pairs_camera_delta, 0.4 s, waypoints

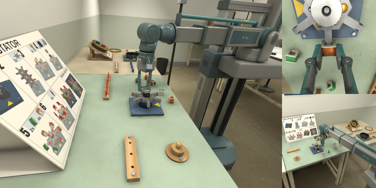R 12 -31 691, -7 88 47, -99 0 -15, 25. Camera 1204, 7 -88 -47

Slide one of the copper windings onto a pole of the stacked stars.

position x=+1 y=+5 z=-10 grip=-25
